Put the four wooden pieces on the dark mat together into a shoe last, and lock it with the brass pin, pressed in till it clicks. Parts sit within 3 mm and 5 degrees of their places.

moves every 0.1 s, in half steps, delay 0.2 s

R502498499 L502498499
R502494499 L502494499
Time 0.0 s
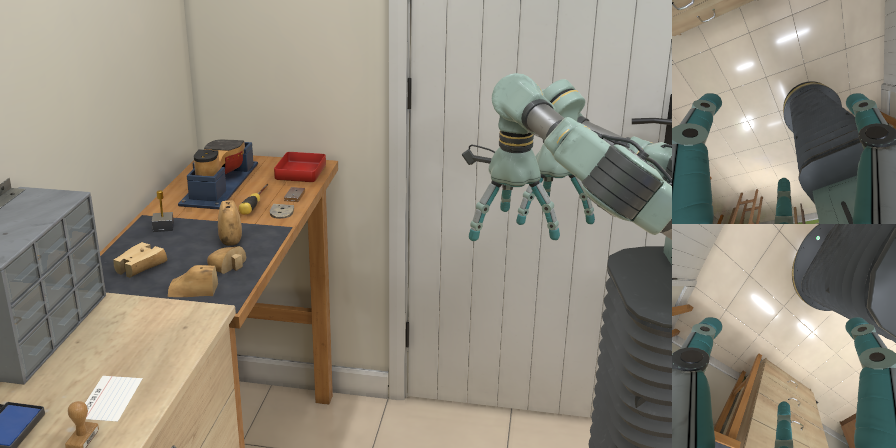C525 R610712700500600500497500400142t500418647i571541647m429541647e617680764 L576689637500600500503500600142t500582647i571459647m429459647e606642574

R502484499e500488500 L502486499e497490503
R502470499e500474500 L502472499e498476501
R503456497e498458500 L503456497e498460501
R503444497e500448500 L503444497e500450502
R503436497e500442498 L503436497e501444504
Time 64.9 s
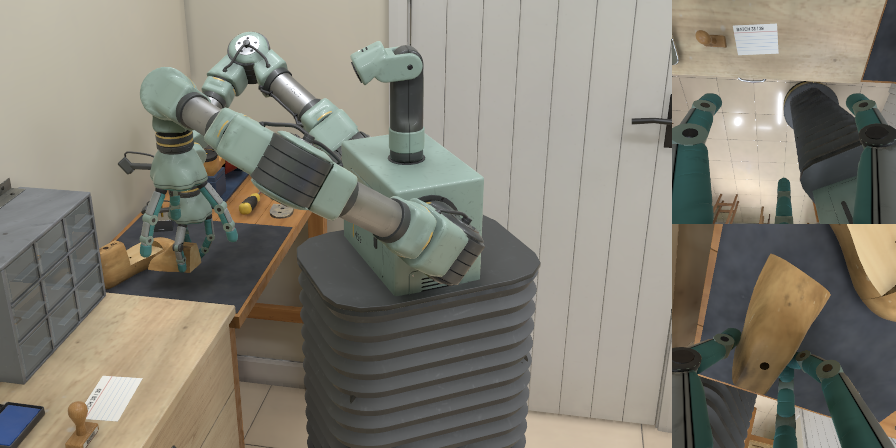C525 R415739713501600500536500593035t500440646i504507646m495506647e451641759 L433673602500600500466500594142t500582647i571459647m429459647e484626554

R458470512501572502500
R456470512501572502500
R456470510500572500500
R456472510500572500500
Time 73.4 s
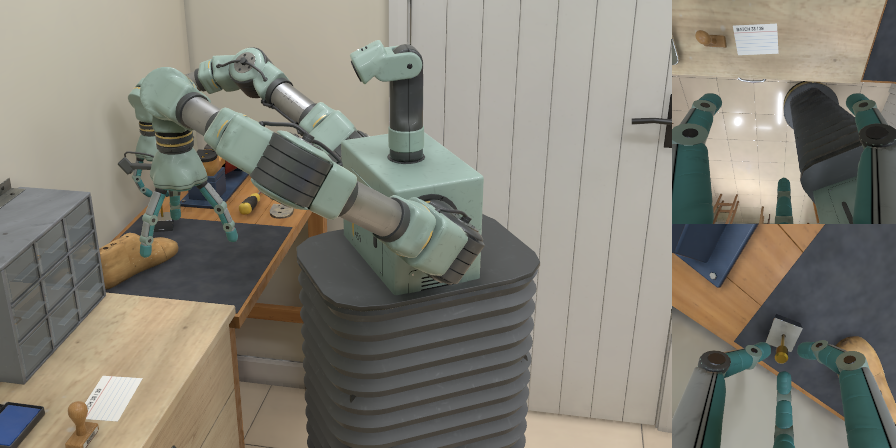C525 R385730783500600500497501400036t500474647i522513646m478513646e451652766 L433673602500600500466500594142t500582647i571459647m429459647e484626554

Rt500504500i497498500m503498500
Rt500505500m504498500
Rt500505500i497498500m504498500
Rt500505500i497498500m504498500
Rt500505500i497498500m504497500
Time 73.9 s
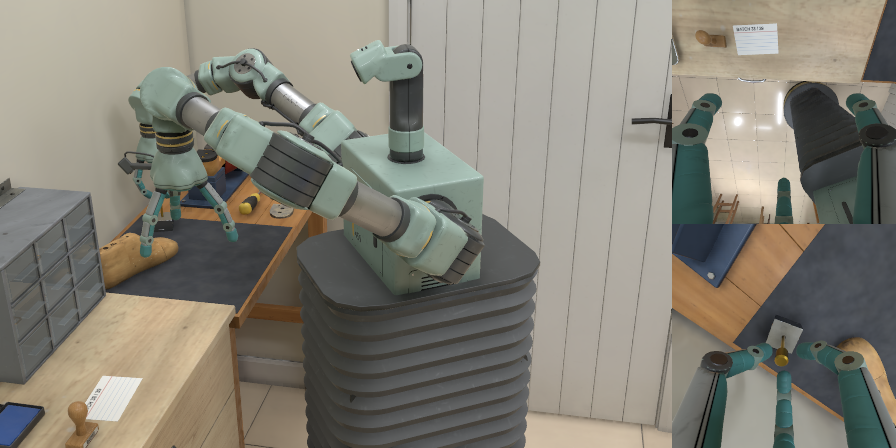C525 R385730783500600500497500400030t500478647i520512646m480512647e451652766 L433673602500600500466500594142t500582647i571459647m429459647e484626554

Rt500505500i497498500m504497500
Rt500505500i496498500m504497500
Rt500505500m504498500
Rt500505500i496498500m505498500
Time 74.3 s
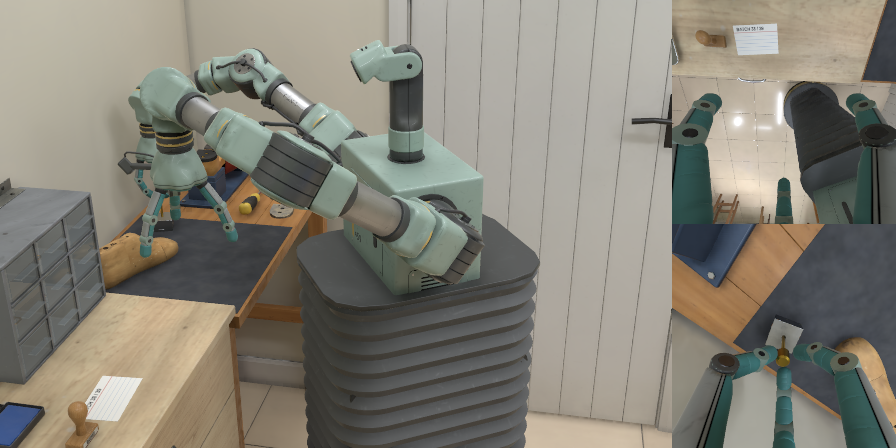C525 R385730783500600500497500400020t500484647i517510646m484509647e451652766 L433673602500600500466500594142t500582647i571459647m429459647e484626554

Rt500505500i496498500m505498500
Rt500501499i499500500m501499499
Rt500512493i486492491m515491490
Rt500522485i473484479m528483477
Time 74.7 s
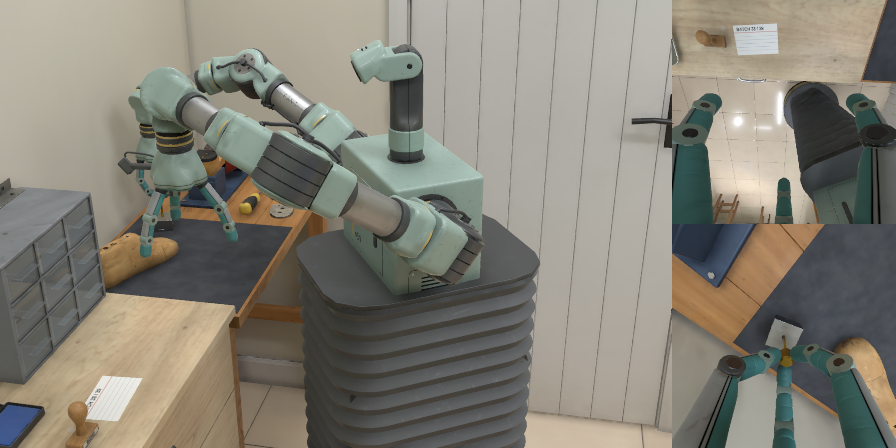C525 R385730783500600500497500400013t500488647i515509647m488508648e451652766 L433673602500600500466500594142t500582647i571459647m429459647e484626554

Rt500529479i465480469m535479467
Rt500528480i466481471m534480469
Rt500527481
hold
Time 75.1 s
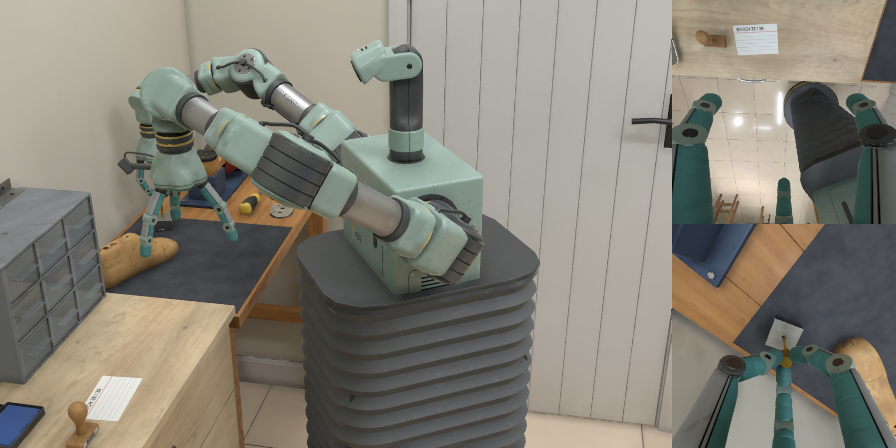C525 R385731783500600500497500400009t500490645i513507645m489506646e451652766 L433673602500600500466500594142t500582647i571459647m429459647e484626554

hold
R505484497
R505470497
R504444493
R502426484
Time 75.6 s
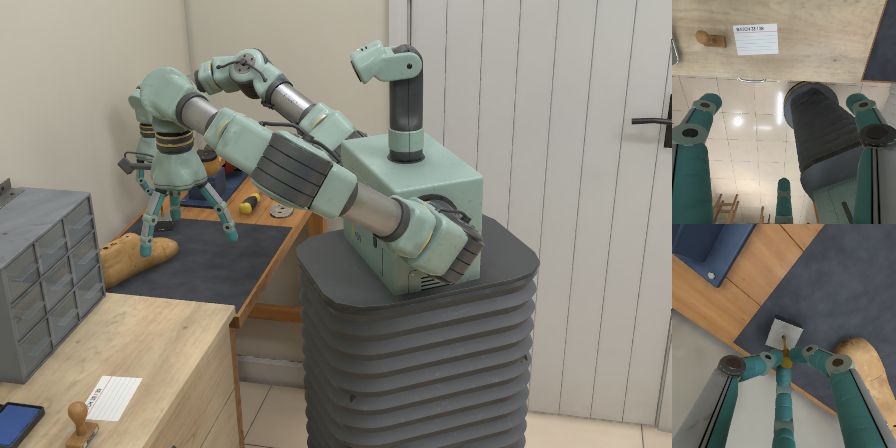C525 R385729783500600500497500400009t500491645i513508645m489506645e452651766 L433673602500600500466500594142t500582647i571459647m429459647e484626554

R496426458
R491440430e494464474
R487458404
R484468391m535481469
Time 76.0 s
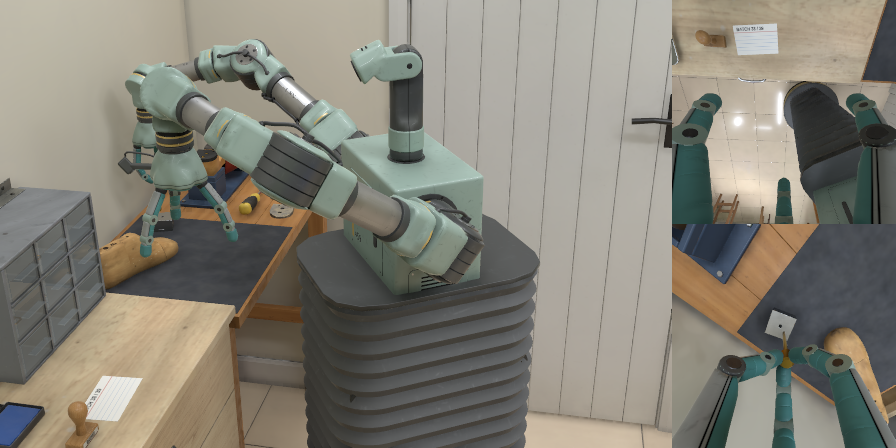C525 R384719779500600501496501400009t500491645i513508645m489506645e453646764 L433672602500600500466500594142t500582647i571459647m429459647e484626554

R483470385
R484472383
R484472383498500501500
R484472383
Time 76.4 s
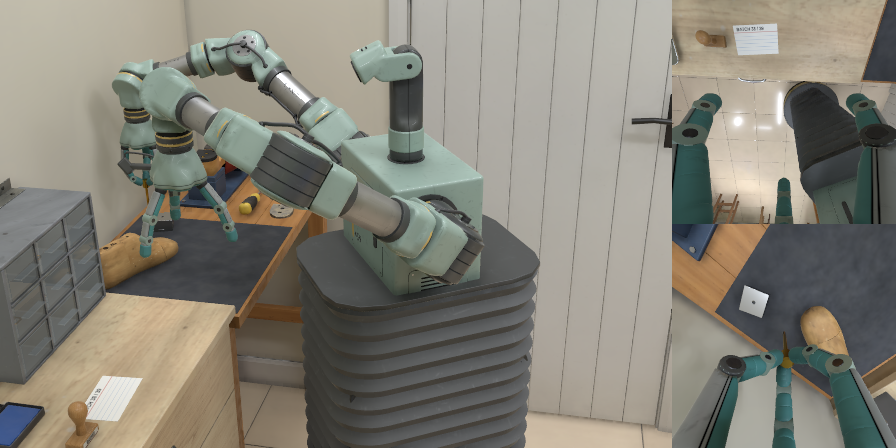C525 R381714761500600501497501400009t500491645i513508645m489506645e451640758 L433673602500600500466500594142t500582647i571459647m429459647e484626554

R484472383
R483472385
R483476395
R488482408
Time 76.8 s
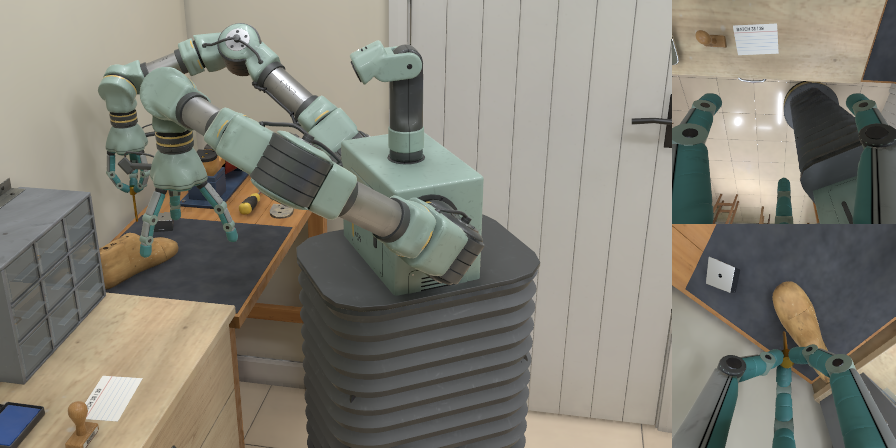C525 R377709738500600500496500400009t500491645i513508645m489506645e446632748 L433673602500600500466500594142t500582647i571459647m429459647e484626554

R492488432
R497492454e482502475
R499494477e486508488
hold
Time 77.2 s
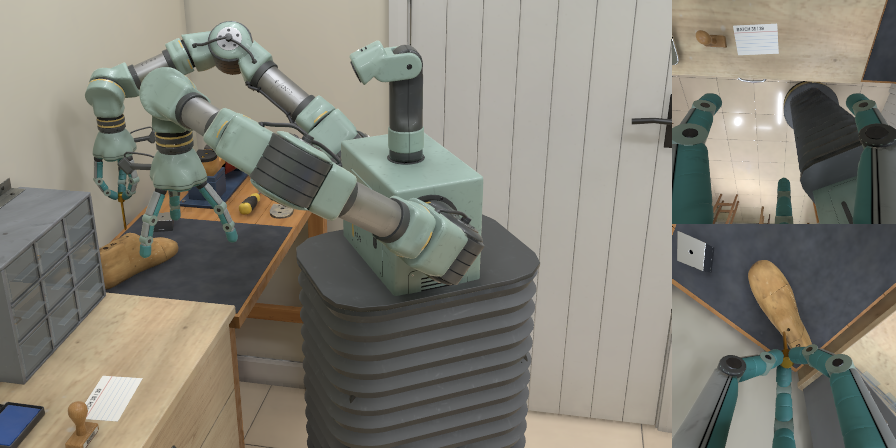C525 R375707725500600500496500400009t500491645i513508645m489506645e443630740 L433673602500600500466500594142t500582647i571459647m429459647e484626554

hold
hold
hold
R504498499
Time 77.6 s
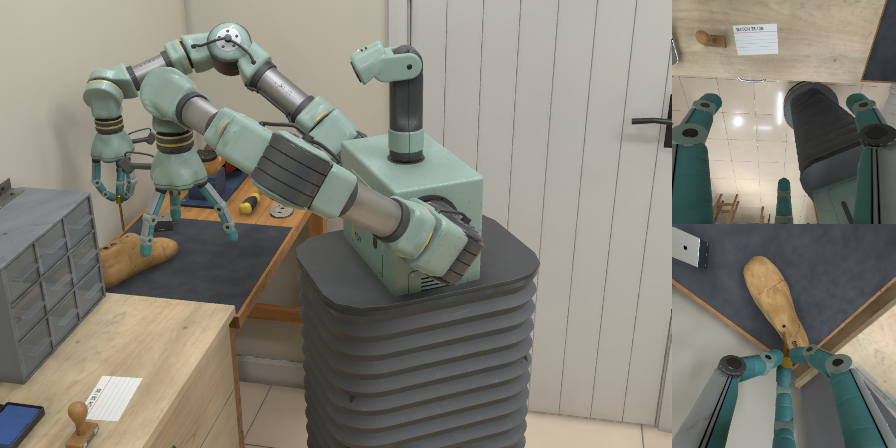C525 R375707724500600500496500400009t500491645i513508645m489506645e443631740 L433673602500600500466500594142t500582647i571459647m429459647e484626554

R506502500
R508504502
R509506504
R509508504
R507510504t500526482m535482469
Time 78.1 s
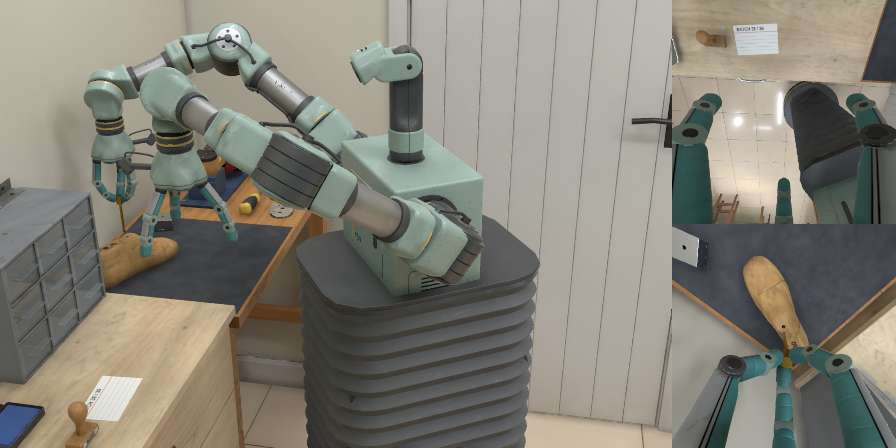C525 R375708724500600500497500400009t500491645i513508645m489506645e443631741 L433673602500600500466500594142t500582647i571459647m429459647e484626554

R506510501
R504510501
R504510499
R504510499
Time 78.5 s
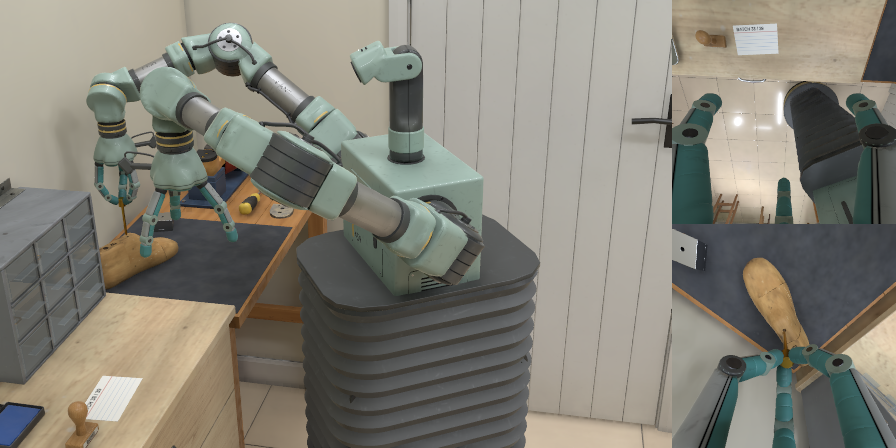C525 R376710725500600500497500400009t500491645i513507645m489506645e443632742 L433673602500600500466500594142t500582647i571459647m429459647e484626554

R504508499
hold
hold
hold
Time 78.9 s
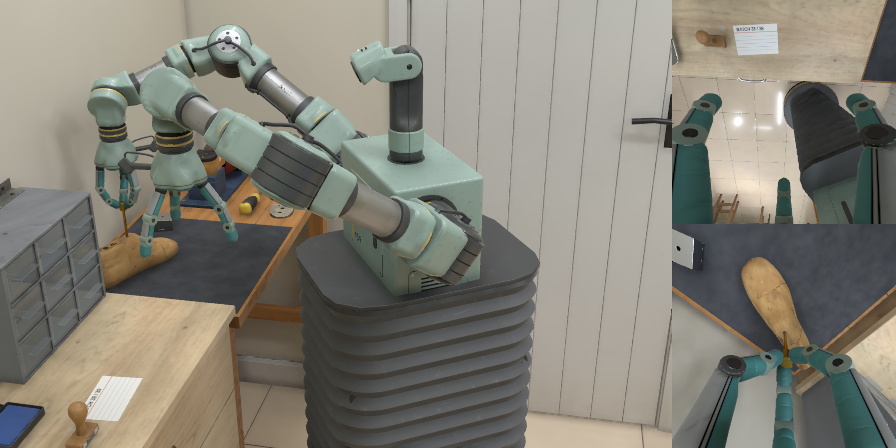C525 R376712725500600500496500400009t500491645i513507645m489506645e443633742 L433673602500600500466500594142t500582647i571459647m429459647e484626554

R503506497t500529479i463479465m538480463
R503518497t500532476i460478460m541478458
R503530497t500532475i460478459m541478457
R504536499i460477458m541478456
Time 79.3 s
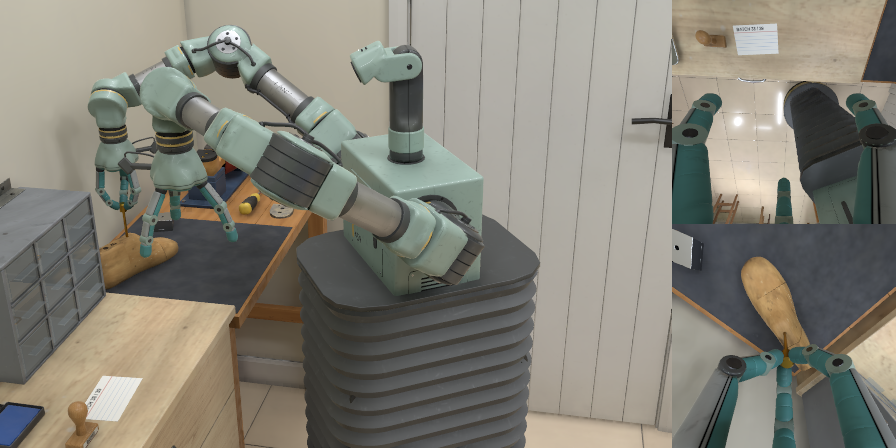C525 R376714725500600500496500400008t500491645i513508645m489507645e442633742 L433673602500600500466500594142t500582647i571459647m429459647e484626554

R504540499
R504540499
R504542499
R504542499
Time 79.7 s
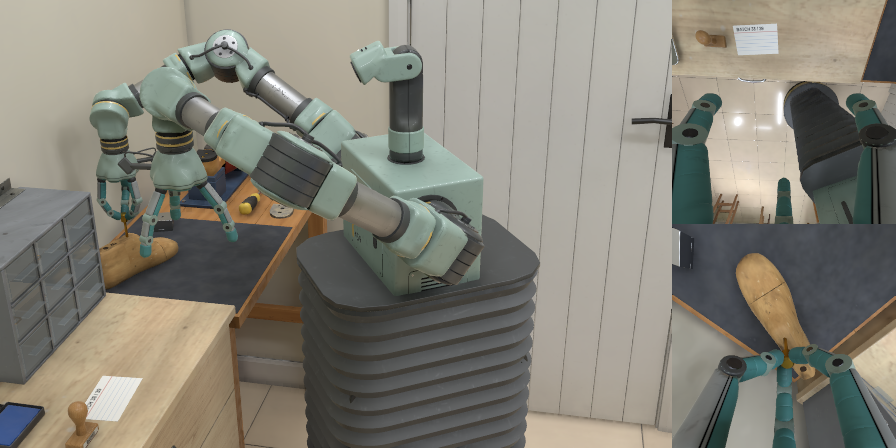C525 R376720725500600500497500400008t500491645i513508645m489507645e441635743 L433673602500600500466500594142t500582647i571459647m429459647e484626554

R504544501
R502538500
R504532499
R504526499
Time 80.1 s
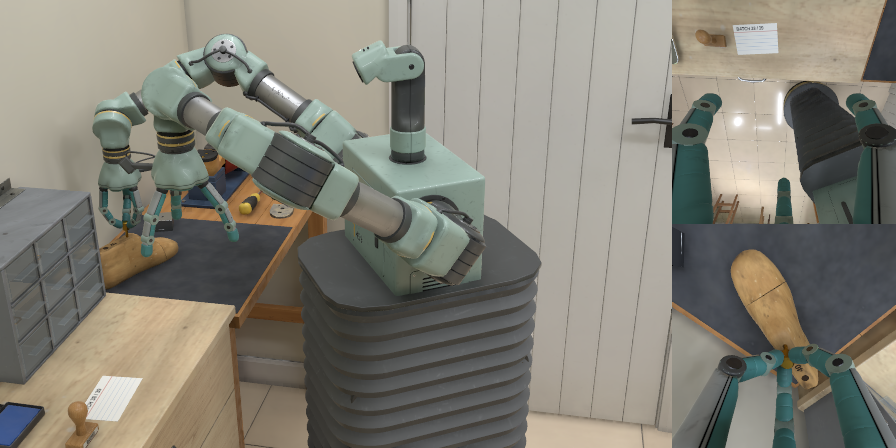C525 R376725725499600500497500400008t500491645i513507645m489507645e440638743 L434672602500600500466500594142t500582647i571459647m429459647e483626554

R505522497
R504524499
R503524497
R502524499
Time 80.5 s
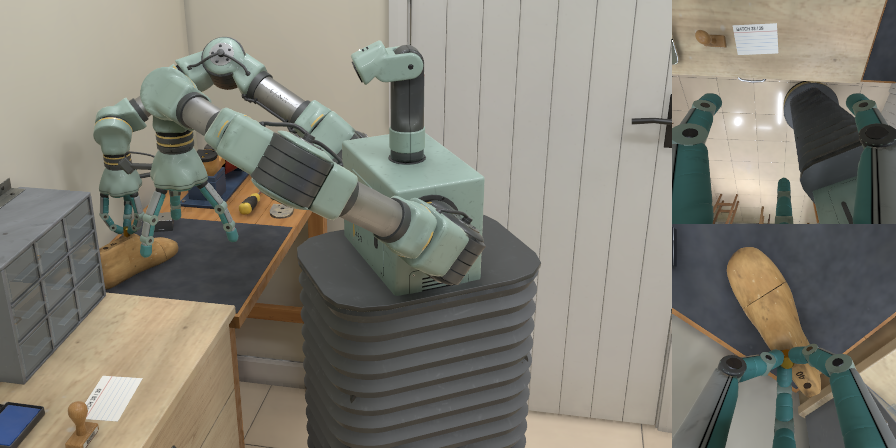C525 R376728725499600500496500400008t500491645i513507645m490507645e439640743 L433673602500600500466500594142t500582647i571459647m429459647e483626554

Rt500533473i460477460m540477457
hold
hold
R503508497
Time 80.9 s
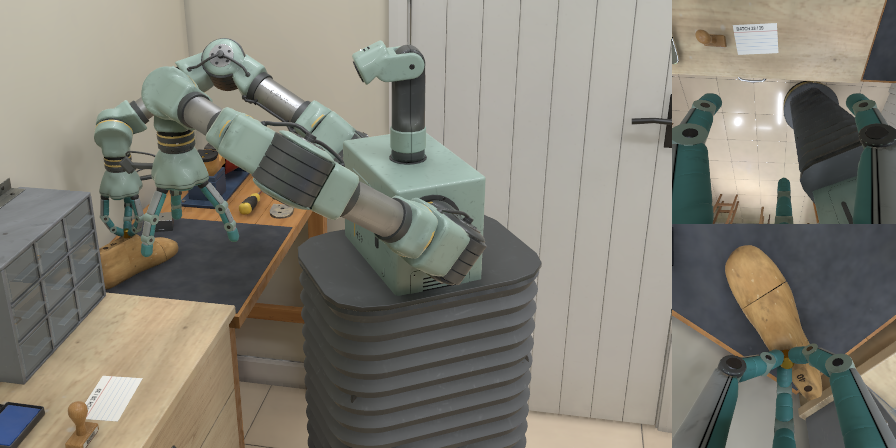C525 R376729725499600500496500400008t500491645i513507644m490506645e438640743 L434672602500600500466500594142t500582647i571459647m429459647e483626554

R505498497t500526482i467481473m533481471
R503496497t500510495i487493493m513492493
R503494497t500499500i500500501m500501500
Rt500498500i501501500m499501500
Rt500498499i502502499m498502499
